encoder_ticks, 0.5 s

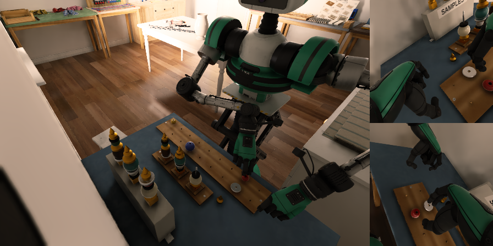R joints 54 1 -83 104 20 -82 60, 321 207 92, -2 4 -100, 82 58 1, 39, tips 15 20 124, 23 73 125, 7 74 125, -10 40 66, -22 39 59. L joints 45 99 -74 117 104 -19 -7, 383 344 75, -4 -27 -96, -97 26 -3, 32, tips 16 -15 108, 16 -79 109, 7 -44 74, -10 -41 66, -21 -40 59. Torso joints 294. Base. Camera 797 381 702, -50 -56 -66, -75 66 1
2660,2062,1100,3232,2274,1117,2726,39,15,20,124,23,73,125,7,74,125,-10,40,66,-22,39,59,2561,3172,1210,3383,3234,1835,1963,32,16,-15,108,16,-79,109,7,-44,74,-10,-41,66,-21,-40,59,294,0,0,2048

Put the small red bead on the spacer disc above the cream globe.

2654,2032,1076,3187,2263,1129,2714,39,15,19,124,23,73,125,7,74,125,-10,40,66,-21,40,59,2562,3172,1210,3383,3237,1835,1961,32,15,-14,108,16,-80,109,7,-44,74,-10,-41,66,-21,-40,59,294,0,0,2048
